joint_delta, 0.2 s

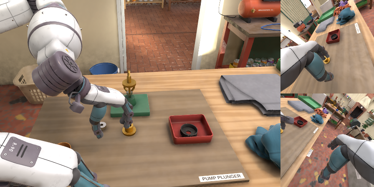R joints 114 55 -55 125 -116 98 -120, 683 -201 216, 0 0 -100, 100 0 0, 119, tips 21 -14 152, 30 130 154, 6 130 155. L joints 141 36 -104 115 64 -94 112, 743 101 95, 1 0 -100, -83 -55 -1, 67, tips 21 -14 153, 34 -102 155, 9 -102 154. Torso joints 283. Camera 812 -402 581, 3 81 -58, 100 -3 0

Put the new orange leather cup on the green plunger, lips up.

R501500501501500501500500 L504504505574518464558501t500500500i500500500m500500500
